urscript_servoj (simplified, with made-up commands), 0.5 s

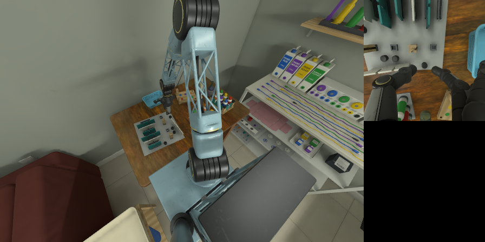R joints 25 37 15 120 -6 21 2, 624 -99 147, 8 10 -99, 98 -18 6, 35, tips 0 -30 176, 30 125 157, 0 28 178, -30 125 157. Torso joints 568. Camera -1 164 948, 47 -32 -82, -56 -83 0
servoj([0.4424, 0.6496, 0.2561, 2.0920, -0.1108, 0.3596, 0.0411])
rq_move(196)
set_thumb([0.000, -0.030, 0.176])
set_index([0.030, 0.125, 0.157])
set_middle([0.000, 0.028, 0.178])
set_ring([-0.030, 0.125, 0.157])
set_torso([0.568])

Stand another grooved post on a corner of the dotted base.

servoj([0.4228, 0.6701, 0.2944, 2.1680, -0.0988, 0.2774, 0.0344])
set_middle([0.000, 0.028, 0.179])
